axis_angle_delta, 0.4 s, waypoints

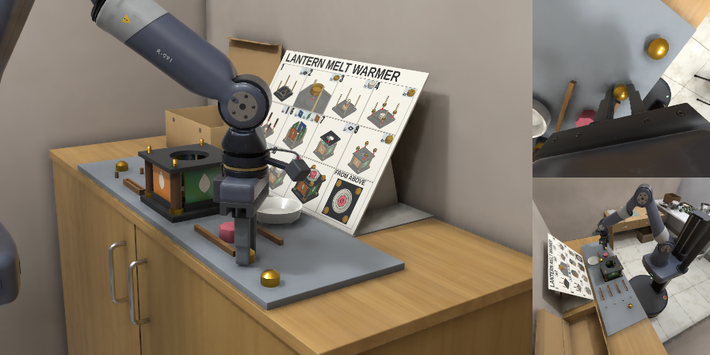R 441 -297 27, 0 -1 -100, -71 -71 1, 26. Base. Camera -37 -1075 414, 53 80 -29, 84 -55 1

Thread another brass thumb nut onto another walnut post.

position: 0.0 1.2 3.0; rotation: 0.01 0.01 1.00 7.6; gripper: 1.4
base: 0.0 0.0 0.0
